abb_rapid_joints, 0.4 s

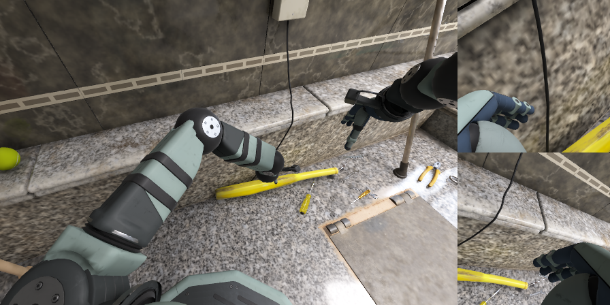R joints 145 15 44 90 40 -24 -10, 567 -80 547, -8 15 -99, 100 6 -7, 81, tips 13 -10 103, 18 89 104, 3 90 105, -11 90 102. L joints 101 2 40 79 45 24 34, 621 75 244, 24 -27 -93, -80 -59 -4, 81, tips 13 10 103, 18 -89 104, 3 -90 105, -11 -90 102. Torso joints 146. Head 24 48. Camera 125 32 877, 61 27 -75, 41 -91 0
T_ROB_R: MoveAbsJ [145.2,14.9,43.5,90.1,40.0,-23.6,-10.0], vmax, fine, tool0;
T_ROB_R: g_MoveTo 80.6;
T_ROB_R: Set_thumb [12.5,-10.3,103.3];
T_ROB_R: Set_index [17.8,89.0,104.3];
T_ROB_R: Set_middle [3.3,89.6,105.3];
T_ROB_R: Set_ring [-10.6,89.9,102.2];
T_ROB_L: MoveAbsJ [101.2,1.7,40.4,78.9,44.7,24.2,33.8], vmax, fine, tool0;
T_ROB_L: g_MoveTo 80.6;
T_ROB_L: Set_thumb [12.6,10.3,103.3];
T_ROB_L: Set_index [17.7,-89.0,104.3];
T_ROB_L: Set_middle [3.4,-89.5,105.3];
T_ROB_L: Set_ring [-10.5,-90.1,102.1];
Set_torso [145.8];
Set_head [24.0,48.1];

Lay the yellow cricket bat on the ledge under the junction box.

T_ROB_R: MoveAbsJ [145.5,14.8,43.7,89.6,40.3,-24.3,-10.2], vmax, fine, tool0;
T_ROB_L: MoveAbsJ [101.9,1.8,40.5,79.3,44.9,23.8,33.9], vmax, fine, tool0;
Set_torso [102.6];
Set_head [23.9,48.2];
